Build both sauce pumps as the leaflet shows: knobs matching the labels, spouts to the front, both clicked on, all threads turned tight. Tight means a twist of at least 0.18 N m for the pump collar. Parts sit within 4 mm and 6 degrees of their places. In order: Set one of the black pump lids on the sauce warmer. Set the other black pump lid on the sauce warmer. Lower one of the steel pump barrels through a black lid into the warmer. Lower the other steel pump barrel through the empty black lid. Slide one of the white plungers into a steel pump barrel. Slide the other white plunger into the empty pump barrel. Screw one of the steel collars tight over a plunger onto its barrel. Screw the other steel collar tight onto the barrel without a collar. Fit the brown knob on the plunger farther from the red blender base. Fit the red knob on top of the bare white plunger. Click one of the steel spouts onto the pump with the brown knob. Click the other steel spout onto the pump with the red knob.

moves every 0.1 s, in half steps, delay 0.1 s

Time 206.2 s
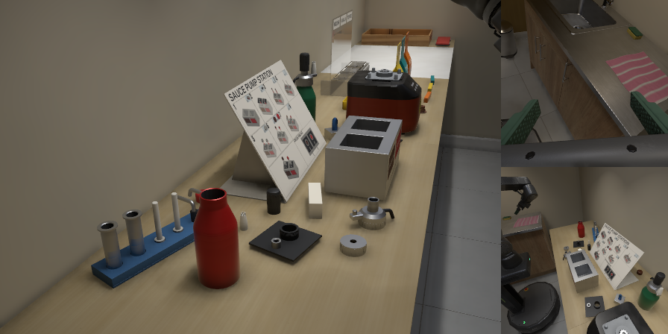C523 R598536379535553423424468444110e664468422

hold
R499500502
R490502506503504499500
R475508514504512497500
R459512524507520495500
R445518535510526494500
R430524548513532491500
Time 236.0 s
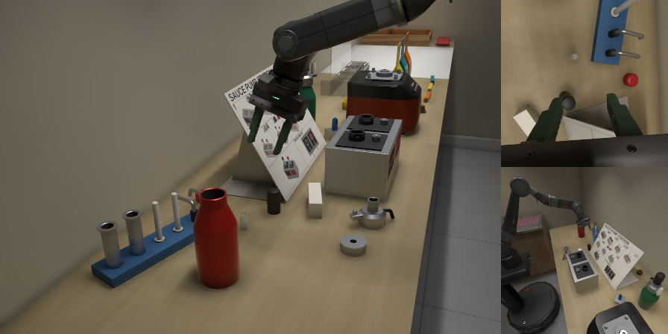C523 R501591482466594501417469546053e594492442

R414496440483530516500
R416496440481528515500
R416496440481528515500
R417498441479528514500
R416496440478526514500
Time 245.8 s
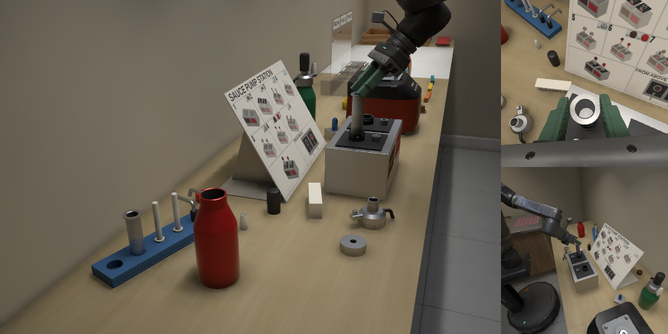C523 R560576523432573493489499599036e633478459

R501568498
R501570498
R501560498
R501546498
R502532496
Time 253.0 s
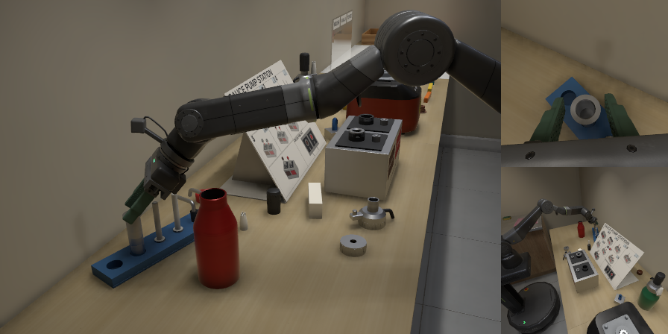C523 R437607445433574489483499599048e561531429

hold
R504498502500500500490
R504498502500500500490
R502498501500500500490
hold
hold
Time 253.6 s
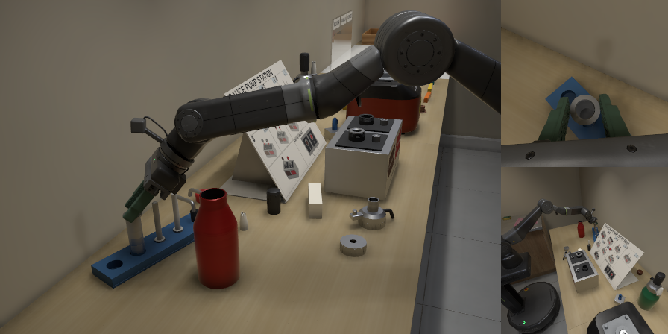C523 R437607445434574489483500599036e561531430

hold
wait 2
R504482500
R504462500
R504436502
R505424503
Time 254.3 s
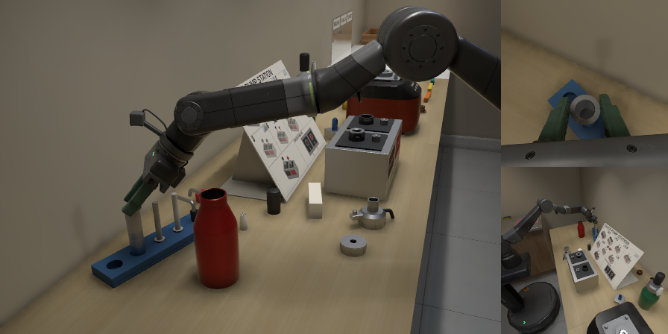C523 R437603445434574489483500599036e562529429

R508406506
R513396509
R524392519
R535398528
R553412542
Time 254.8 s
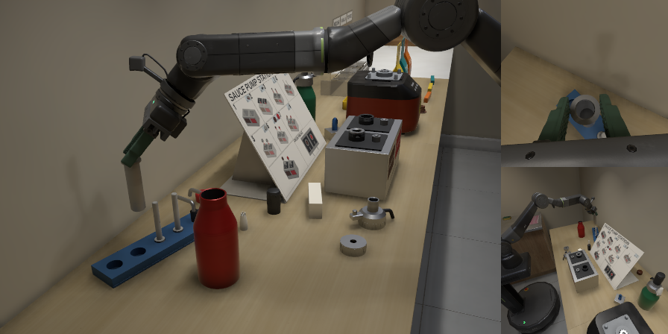C523 R441577448434574489483500599036e568518430

R568430552500502500500
R581452562
R587472568500502500500
R590488571500502500500
R590496571500502500500
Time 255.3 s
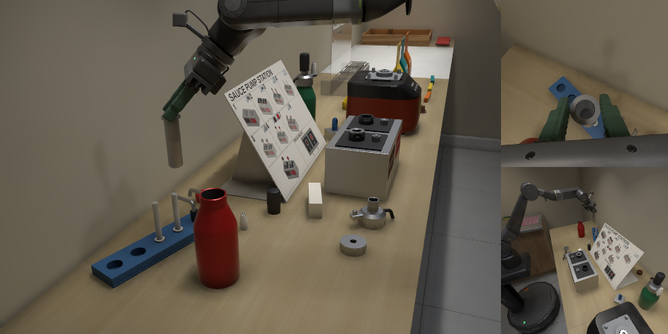C523 R460564464433574490485499599036e583500436

R590498571500502500500
R591498569
R591498569501502498500
R588498570501504498500
R588498570
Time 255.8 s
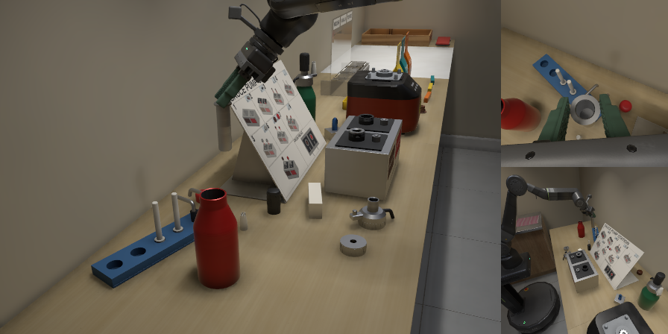C523 R486564484433574492487499599036e601488444

R591498569500502500500
R591498569
R591498569500502500500
R589498569
R589496569500502500500
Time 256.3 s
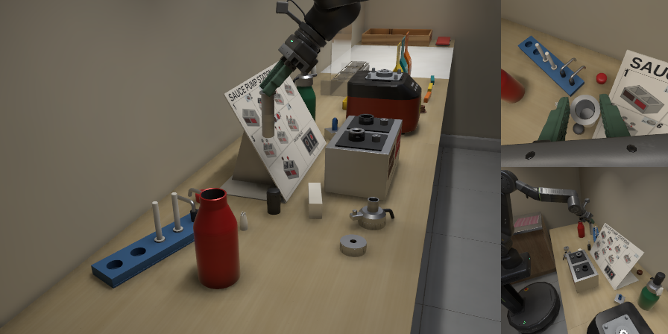C523 R507564501433573493488500599036e611483450

R589498569
R589498569501502498500
R589498569501504498500
R589498569
R589498569500502500500
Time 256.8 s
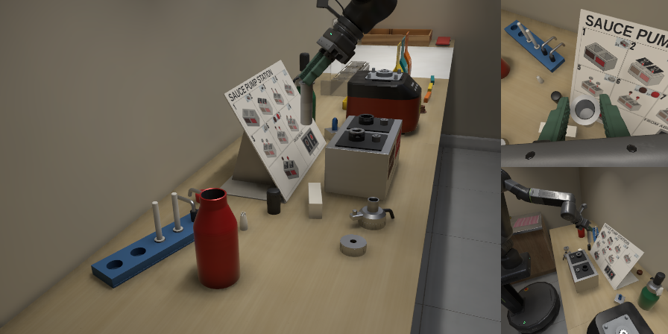C523 R531564520433574494491500600036e621480456

R589498569500502500500
R589498569500502500500
R589498569500502500500
R589498569500502500500
R588500566
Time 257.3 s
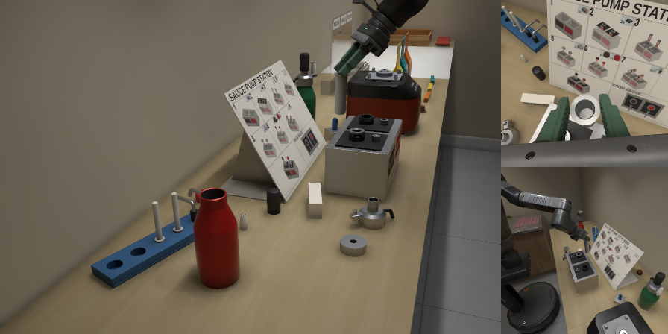C523 R556564541433574495492500600036e631481466

R583504561500502500500
R573506556
R550514538501502498500
R530520520
R513512506
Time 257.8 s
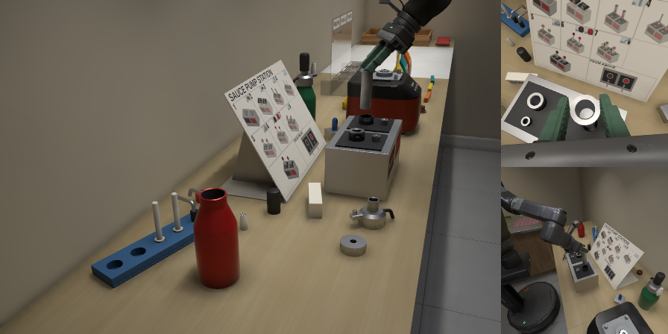C523 R572566554433574496494500600036e635484473

R504504500
hold
hold
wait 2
R500496496
R499496493
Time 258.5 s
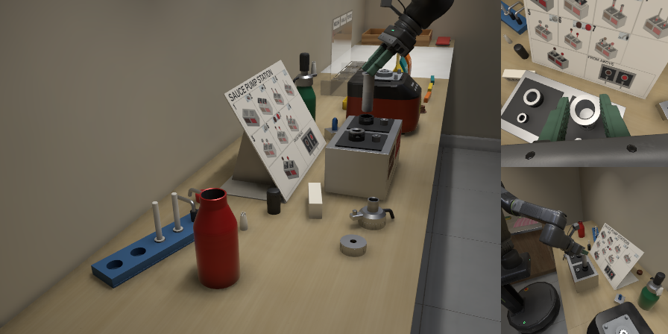C523 R573568554433574496494500600036e636484475

hold
hold
hold
R503510499501502503500
R503520499
R501526498
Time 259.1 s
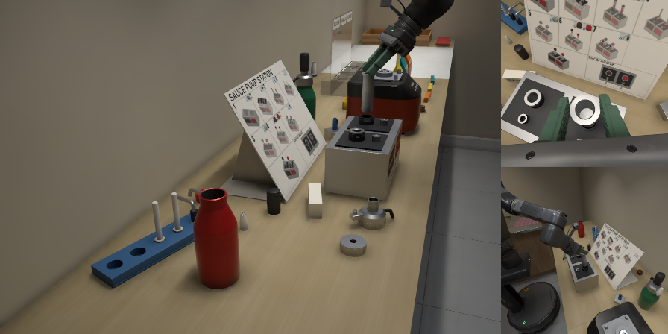C523 R573569554432574497495500600036e636485475

R499528497
R502542496
R502556496
R501568498
R501570498
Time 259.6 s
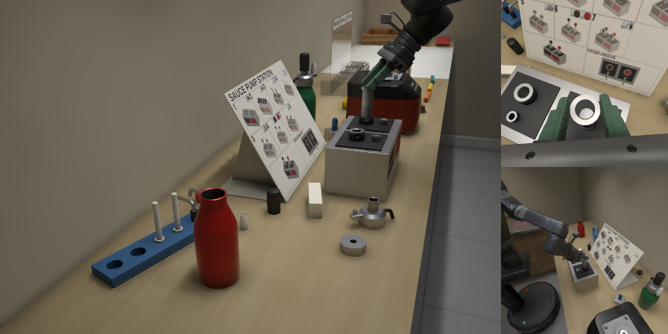C523 R573579554432573497495500600036e634487478

R501560498
R502546496
R502534496
R502522496
R502510496
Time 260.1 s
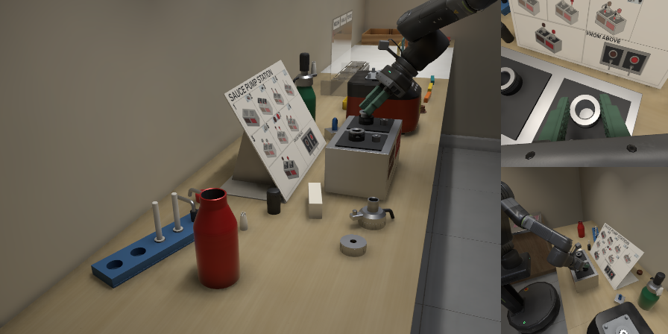C523 R573595554432573497495500600036e632492485

hold
hold
R501502498500500500512
hold
hold
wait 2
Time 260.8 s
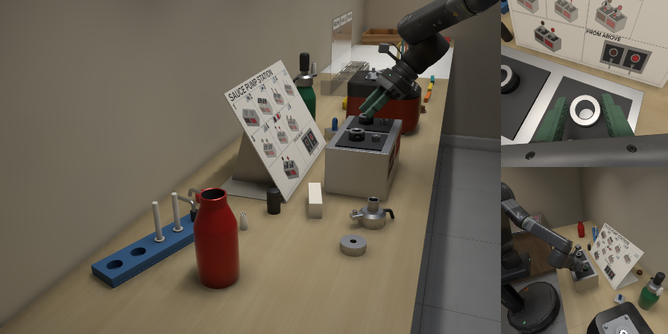C523 R573596554432573496495500600048e631493486

hold
hold
hold
R508480497
R511466496
R497460483
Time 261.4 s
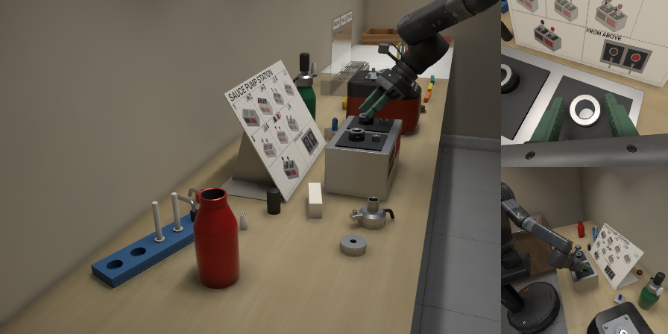C523 R573595554432573497495500600048e632492485

R474466467500498500496
R443480447
R425496436501498498493
R414502431
R414502431
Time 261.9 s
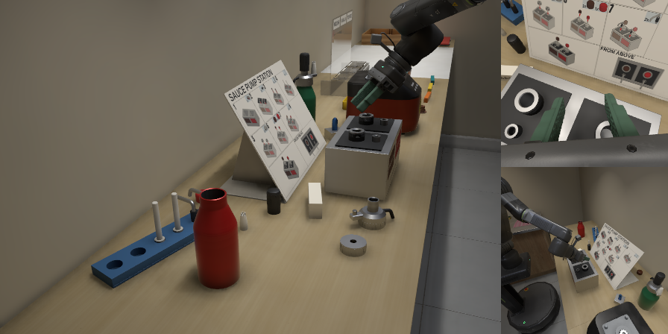C523 R563589544432574496494500600048e629488477

R414502431
R415504429500500500496
R413504428
R413502428500498500500
R414502431
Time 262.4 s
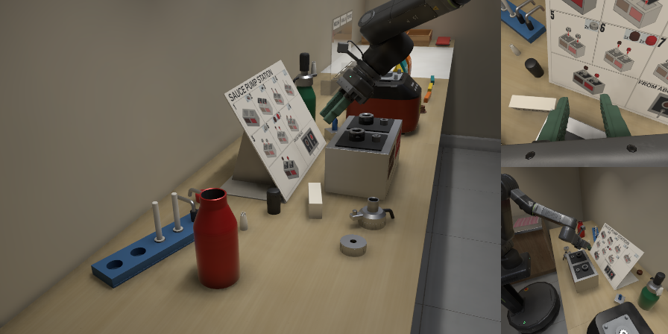C523 R540590526433574496493500600037e618487467

R414502431500498500497
R414502431
R412502430
R414504431
R415504429
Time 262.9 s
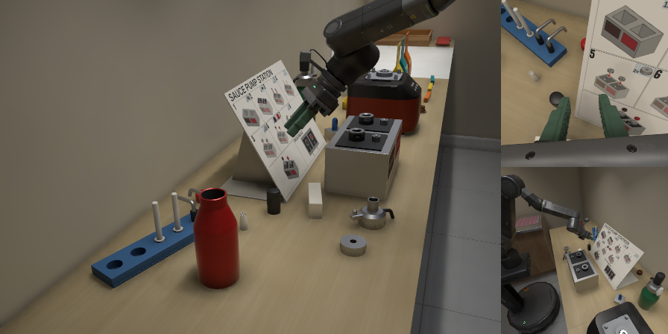C523 R516591508433574495492500600034e607488459

R414502431499498502500
R414504431
R414504431500498500500
R414502431
R414502431
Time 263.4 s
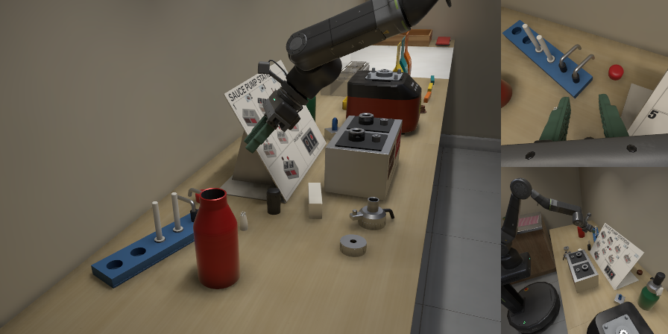C523 R493593490434575494491500600034e595494451

R416504431
R417506434
R419510438500498500500
R426520446
R437530456
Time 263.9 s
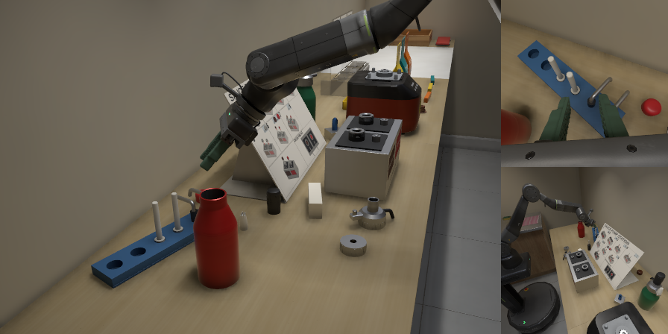C523 R467596470434575493490500599034e579506440

R458534472
R477530488
R491516500
R500504500
hold
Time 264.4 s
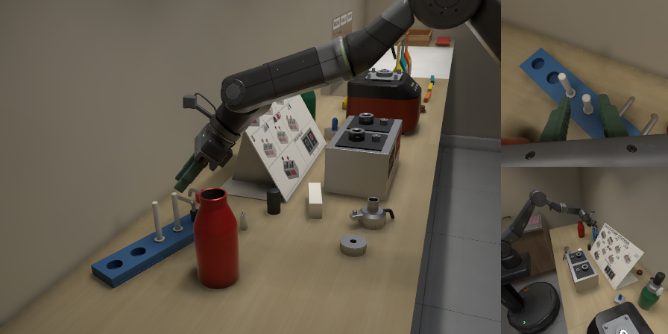C523 R459603465434575493490500599034e573512439

hold
hold
hold
R503498504
hold
hold
